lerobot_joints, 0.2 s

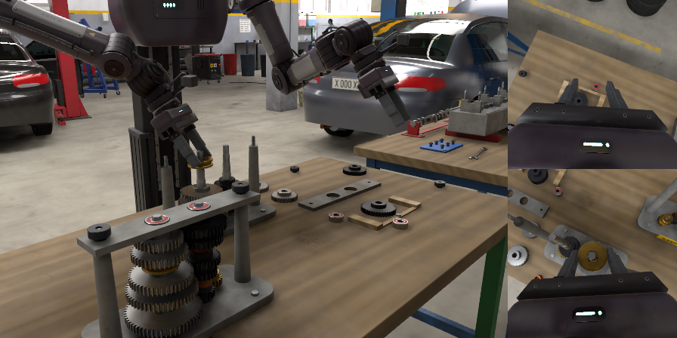R joints 66 61 -108 127 -22 -37 -96, 388 -93 169, 42 37 -83, 67 -74 1, 53. L joints 13 19 -11 103 11 -84 -150, 593 302 245, 50 27 -82, 47 -88 0, 53. Torso joints 859. Base. Camera 1292 -513 439, -82 50 -29, 53 85 -1
{"right_j1.pos": 66.0, "right_j2.pos": 60.6, "right_j3.pos": -108.2, "right_j4.pos": 127.3, "right_j5.pos": -21.6, "right_j6.pos": -37.2, "right_j7.pos": -95.9, "right_grip.pos": 48, "left_j1.pos": 12.7, "left_j2.pos": 18.9, "left_j3.pos": -11.3, "left_j4.pos": 102.6, "left_j5.pos": 10.6, "left_j6.pos": -84.4, "left_j7.pos": -149.9, "left_grip.pos": 48, "t1.pos": 858.8, "forward.pos": 0.0, "left.pos": 0.0, "turn_left.pos": 0.0}

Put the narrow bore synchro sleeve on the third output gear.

{"right_j1.pos": 62.9, "right_j2.pos": 59.2, "right_j3.pos": -109.9, "right_j4.pos": 124.0, "right_j5.pos": -15.9, "right_j6.pos": -36.8, "right_j7.pos": -100.5, "right_grip.pos": 39, "left_j1.pos": 12.7, "left_j2.pos": 18.9, "left_j3.pos": -11.2, "left_j4.pos": 102.6, "left_j5.pos": 10.6, "left_j6.pos": -84.4, "left_j7.pos": -149.9, "left_grip.pos": 48, "t1.pos": 858.9, "forward.pos": -0.1, "left.pos": 0.1, "turn_left.pos": 0.0}
